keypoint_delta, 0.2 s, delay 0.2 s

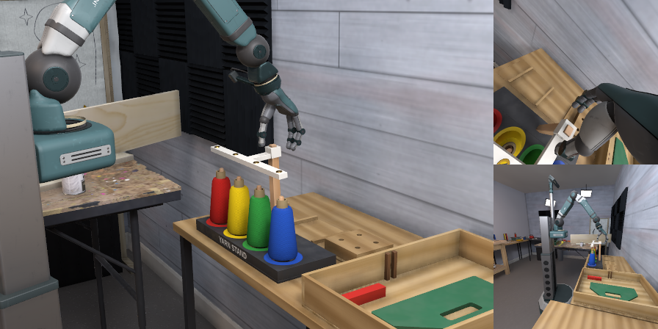R 64 354 1508, -17 98 -14, 85 22 48, 70, tips 15 4 124, 24 89 126, 7 90 126. Base. Camera 612, -1 26 97, 100 3 0

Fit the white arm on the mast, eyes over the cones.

R483427492496499497503501501i500500500m500500500
